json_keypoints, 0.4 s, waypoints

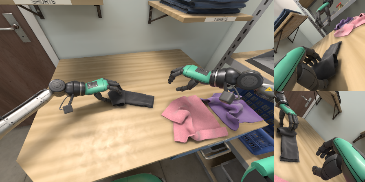R 456 -262 923, 35 26 -90, 72 54 44, 30, tips 15 24 124, 21 70 125, 4 69 125, -13 71 122, -28 72 109. L 512 10 833, 10 -53 -85, -15 83 -53, 55, tips 15 -12 124, 21 -82 125, 4 -83 125, -13 -82 122, -28 -84 109. Base. Head -12 36. Camera 169 -18 1232, 66 -17 -73, -20 -98 4
{"right": {"points": [413.8, -292.9, 1030.7, 438.1, -275.3, 911.8, 474.2, -247.9, 933.9], "thumb": [14.7, 24.1, 124.0], "index": [21.3, 69.7, 125.3], "middle": [3.9, 69.4, 124.9], "ring": [-12.7, 70.6, 121.5], "little": [-28.0, 72.5, 109.3]}, "left": {"points": [500.8, 72.6, 934.4, 506.7, 40.8, 812.9, 517.8, -21.6, 853.0], "thumb": [15.2, -12.4, 124.4], "index": [21.1, -82.2, 125.5], "middle": [3.8, -82.6, 125.2], "ring": [-12.7, -81.8, 121.6], "little": [-27.9, -83.9, 109.4]}, "base": [0.0, 0.0, 0.000], "head": [-0.211, 0.630]}

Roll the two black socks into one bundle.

{"right": {"points": [414.0, -293.1, 1030.6, 438.2, -275.6, 911.7, 474.5, -248.1, 933.9], "thumb": [14.8, 23.8, 124.1], "index": [21.2, 68.9, 125.2], "middle": [3.9, 69.2, 124.8], "ring": [-12.6, 70.6, 121.5], "little": [-27.9, 72.7, 109.3]}, "left": {"points": [500.8, 72.4, 933.2, 508.5, 29.5, 818.7, 515.8, -11.1, 844.8], "thumb": [16.2, -30.4, 122.4], "index": [21.1, -72.0, 124.5], "middle": [3.8, -74.8, 124.3], "ring": [-12.7, -73.5, 121.6], "little": [-27.9, -75.7, 109.3]}, "base": [-0.1, -0.2, 0.000]}
